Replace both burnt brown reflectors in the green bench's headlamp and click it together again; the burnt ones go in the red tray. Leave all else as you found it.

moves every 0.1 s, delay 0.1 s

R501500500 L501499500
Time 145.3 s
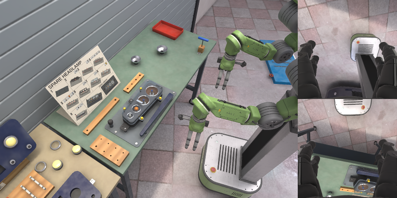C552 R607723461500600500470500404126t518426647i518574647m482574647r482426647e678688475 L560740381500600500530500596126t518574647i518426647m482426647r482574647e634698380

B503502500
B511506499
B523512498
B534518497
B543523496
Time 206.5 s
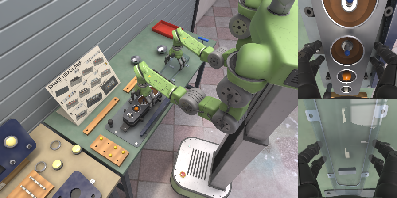C552 R550768535499600500583500444099t518442647i518557647m482555647r482444647e601700477 L496758446500600500583500444105t519561647i518439647m482439647r482561647e553691395

hold
hold
hold
R501501499t500519501i500470500m500470499r500529499 L501499499t500494500i500504500m500505500r500496500
Rt500499500i500500501m500500501r500500501 L502499500
Ri500501500m500501500r500499500 Lm500505500r500496500
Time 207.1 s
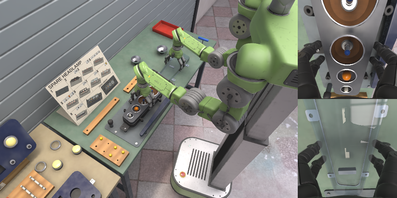C552 R550768535499600500583500444100t518441647i518558647m482556647r482444647e601700477 L496759446500600500583500444101t519558647i518441647m482441647r482559647e553692394

Rt500499500i500501500m500501500r500499500 Li500504500m500505500r500496500
Rt500499500i500501500m500501500r500499500 Lt500503500i500504500m500505500r500496500
Rt500498500i500502500m500502500r500498500 Li500499500m500505500r500496500
Rt500497500i500504500m500504500r500496500 Lm500501500r500500499
R501498499t500499500i500502500r500497500 Lt500488500i500517500m500516500r500483500
R501493499i500500501 Lt500475500i500535498m500534497r500466498
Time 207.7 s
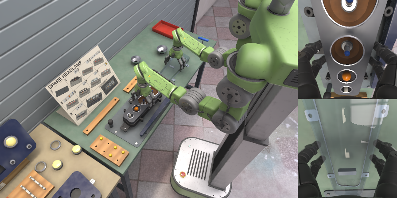C552 R550769535499600500583500444110t518437647i518563647m482561647r482439647e601701477 L496759446500600500583500444099t519558647i518443647m482447646r482555646e553692394

R501487499t500501500i500499500 Lt500466497i500548492m500547491r500453492
R501480499t500501500 Lt500468497
R500476499 Lr500454492
R500478500
R500484499
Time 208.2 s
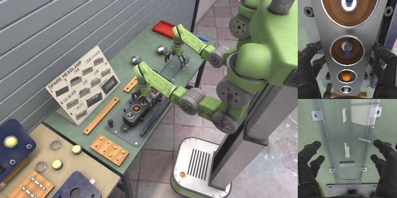C552 R550760535499600500583501444108t518438647i518562647m482562647r482438647e602698476 L496759446500600500583500444092t519554647i518446647m482449647r482552646e554692394

R501491499
hold
hold
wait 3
R500499498
hold
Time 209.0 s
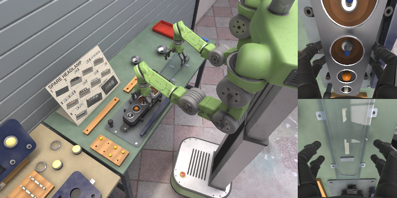C552 R551757535499600500583501444108t518438647i518562647m482562647r482438647e602697476 L496759446500600500583500444092t519554647i518446647m482449647r482552646e554692394

hold
hold
Rt500506500i500495500m500495500r500505500e500495500 L501492499e499492500
Rt500511500i500489500m500489500r500511500 L501485499
Rt500511500i500488500m500488500r500512500 L501480499
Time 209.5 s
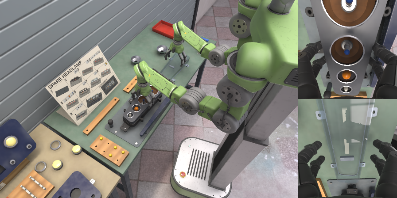C552 R550757535499600500583501444102t518441647i518560647m482560647r482440647e602696476 L496756446500600500583500444092t519554647i518446647m482449647r482552647e554690394

R501499498t500508500i500488500m500488500r500512500 L501478498
R501491499t500505500i500488500m500488500r500512500 L499468497
R500483498t500504500i500488500m500488500r500512500 L498464494
R496473495500501500500t500505500i500488500m500488500r500512500 L494469482
R490468489500503501500t500507500i500488500m500488500r500512500 L488479468
